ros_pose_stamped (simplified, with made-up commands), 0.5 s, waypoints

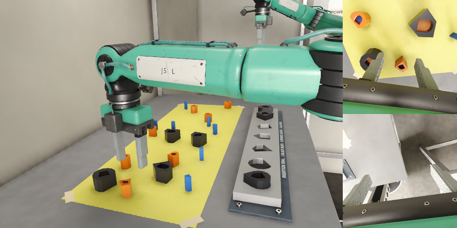R 480 -344 267, 0 0 -100, 0 -100 0, 110. L 624 588 71, 0 0 -100, -98 21 0, 56. Base. Camera 309 1012 326, 43 -86 -29, -90 -43 -5
right_pose: {position: {x: 0.4803, y: -0.3439, z: 0.2670}, orientation: {x: 1.000, y: 0.000, z: -0.001, w: 0.001}}
right_gripper: {position: 0.1100}
left_pose: {position: {x: 0.6237, y: 0.5882, z: 0.0706}, orientation: {x: 0.630, y: -0.776, z: 0.000, w: 0.003}}
left_gripper: {position: 0.0563}
base: {forward: 0.0000, left: 0.0000, turn_left: 0.000}

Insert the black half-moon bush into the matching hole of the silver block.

right_pose: {position: {x: 0.4805, y: -0.3441, z: 0.2667}, orientation: {x: 1.000, y: 0.000, z: -0.001, w: 0.001}}
left_pose: {position: {x: 0.6898, y: 0.6075, z: 0.0565}, orientation: {x: 0.599, y: -0.800, z: -0.001, w: -0.003}}
base: {forward: -0.0002, left: -0.0001, turn_left: 0.000}
